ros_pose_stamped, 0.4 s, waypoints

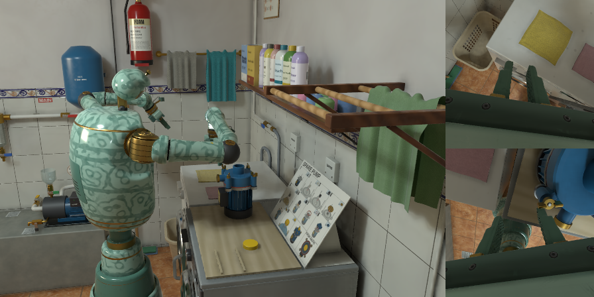R 441 -84 238, 0 -1 -100, 16 -99 1, 52. L 432 456 297, 61 -4 -79, -6 -100 1, 22. Base. Camera -395 -1540 797, 49 82 -28, 86 -52 0
right_pose: {position: {x: 0.4411, y: -0.0835, z: 0.2378}, orientation: {x: 0.997, y: 0.079, z: 0.001, w: 0.003}}
right_gripper: {position: 0.0520}
left_pose: {position: {x: 0.4317, y: 0.4563, z: 0.2969}, orientation: {x: 0.945, y: -0.025, z: 0.325, w: 0.013}}
left_gripper: {position: 0.0222}
base: {forward: 0.0000, left: 0.0000, turn_left: 0.000}

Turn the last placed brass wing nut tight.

right_pose: {position: {x: 0.4751, y: -0.0969, z: 0.2372}, orientation: {x: 0.997, y: 0.079, z: 0.000, w: -0.002}}
right_gripper: {position: 0.0518}
left_pose: {position: {x: 0.4320, y: 0.4568, z: 0.2963}, orientation: {x: 0.945, y: -0.025, z: 0.325, w: 0.013}}
base: {forward: 0.0001, left: 0.0000, turn_left: 0.000}
